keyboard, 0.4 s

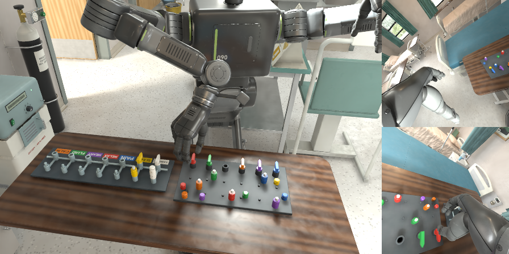R 4 525 624, -1 100 0, -66 0 -75, 32, tips 15 23 124, 24 70 125, 6 70 125, -10 39 64, -22 39 58. L 442 251 742, 0 100 0, -9 0 100, 96, tips 15 12 123, 21 -106 124, 4 -106 125, -13 -107 122, -28 -104 102. Base. Camera 1476, 0 57 82, 100 0 0

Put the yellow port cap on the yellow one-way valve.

R> d96 s16 q36 x1 ring 0 1 1 little 1 0 2
